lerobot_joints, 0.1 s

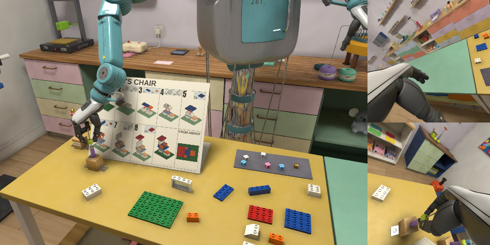R joints -7 78 -39 74 34 -44 114, 235 -700 115, 0 0 -100, 9 -100 0, 5, tips 14 33 124, 15 61 125, 7 45 62. L joints 47 44 -55 134 32 -99 66, 400 171 349, 0 0 -100, -100 0 0, 96, tips 15 12 123, 21 -106 124, 4 -106 125. Torso joints 523. Base. Camera 1033 -637 580, -83 27 -49, 32 95 -2
{"right_j1.pos": -6.7, "right_j2.pos": 77.5, "right_j3.pos": -39.3, "right_j4.pos": 73.9, "right_j5.pos": 34.3, "right_j6.pos": -44.3, "right_j7.pos": 114.5, "right_grip.pos": 6, "right_thumb_x.pos": 14.4, "right_thumb_y.pos": 33.0, "right_thumb_z.pos": 124.1, "right_index_x.pos": 15.5, "right_index_y.pos": 61.2, "right_index_z.pos": 124.9, "right_middle_x.pos": 6.5, "right_middle_y.pos": 45.4, "right_middle_z.pos": 62.2, "left_j1.pos": 46.8, "left_j2.pos": 44.4, "left_j3.pos": -54.5, "left_j4.pos": 133.9, "left_j5.pos": 32.1, "left_j6.pos": -98.5, "left_j7.pos": 66.2, "left_grip.pos": 100, "left_thumb_x.pos": 15.2, "left_thumb_y.pos": 12.0, "left_thumb_z.pos": 123.1, "left_index_x.pos": 21.2, "left_index_y.pos": -105.7, "left_index_z.pos": 124.2, "left_middle_x.pos": 4.1, "left_middle_y.pos": -106.2, "left_middle_z.pos": 125.3, "t1.pos": 522.9, "forward.pos": 0.0, "left.pos": 0.0, "turn_left.pos": 0.0}

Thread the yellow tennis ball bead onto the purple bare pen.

{"right_j1.pos": -4.1, "right_j2.pos": 76.1, "right_j3.pos": -42.1, "right_j4.pos": 72.0, "right_j5.pos": 33.3, "right_j6.pos": -43.7, "right_j7.pos": 114.9, "right_grip.pos": 0, "right_thumb_x.pos": 16.4, "right_thumb_y.pos": 42.0, "right_thumb_z.pos": 121.1, "right_index_x.pos": 16.6, "right_index_y.pos": 52.4, "right_index_z.pos": 122.1, "right_middle_x.pos": 6.5, "right_middle_y.pos": 45.5, "right_middle_z.pos": 62.2, "left_j1.pos": 47.0, "left_j2.pos": 44.3, "left_j3.pos": -54.4, "left_j4.pos": 134.0, "left_j5.pos": 32.3, "left_j6.pos": -98.7, "left_j7.pos": 66.1, "left_grip.pos": 100, "left_thumb_x.pos": 15.2, "left_thumb_y.pos": 12.0, "left_thumb_z.pos": 123.1, "left_index_x.pos": 21.2, "left_index_y.pos": -105.7, "left_index_z.pos": 124.2, "left_middle_x.pos": 4.1, "left_middle_y.pos": -106.2, "left_middle_z.pos": 125.3, "t1.pos": 521.7, "forward.pos": 0.1, "left.pos": 0.0, "turn_left.pos": 0.0}
